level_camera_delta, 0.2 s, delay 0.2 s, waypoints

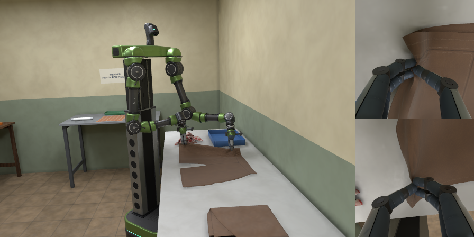R 28 617 1951, 9 99 6, -10 7 -99, 0, tips 0 -4 141, 12 6 144, -12 6 144. L 379 655 1874, 2 100 -1, -10 -1 -100, 0, tips 0 5 141, 12 -7 144, -12 -7 144. Base. Camera 709, -1 21 98, 100 4 0

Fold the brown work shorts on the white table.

R500440470501499498500t500519489i500484492m500485492 L500470485501500502500t500483490i500517492m500515493
